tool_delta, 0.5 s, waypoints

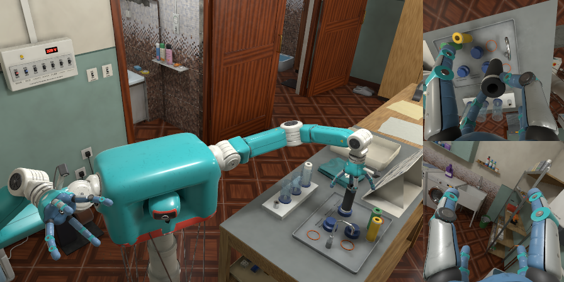R -264 549 538, 79 7 -61, -59 33 -74, 126, tips 0 -73 123, 72 0 123, 0 72 123, -72 0 123. L 573 853 1074, 9 100 -2, -19 0 -98, 31, tips 0 22 123, 77 0 121, 0 -23 123, -76 0 122. Base. Camera 1996, 1 52 85, 100 -2 0

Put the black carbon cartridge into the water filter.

R500500499500500500500m500500500 L440400504501500489485t500484492i500500500m500523488r499500500 B500500499
